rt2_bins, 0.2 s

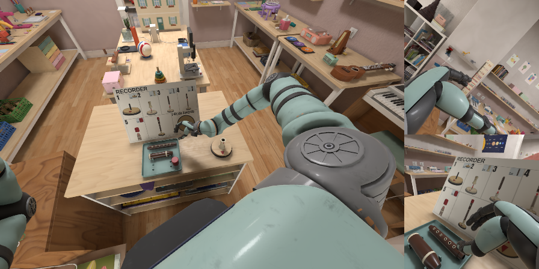R 500 -188 906, 17 65 -74, 98 -6 17, 31, tips 13 17 104, 18 61 105, 3 62 105. L 517 255 1465, 100 7 2, 7 -100 -6, 81, tips 13 10 103, 18 -89 104, 3 -89 105. Base. Head -33 52. Camera 66 -43 1498, 50 -33 -80, -54 -84 1

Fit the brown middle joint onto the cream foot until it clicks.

0 145 162 119 123 121 102 154 128 128 128 128 128 128 128 128 128 128 128 128 128 128 128 0 128 128 128 128 128 128 128 128 128 128 128 128 128 128
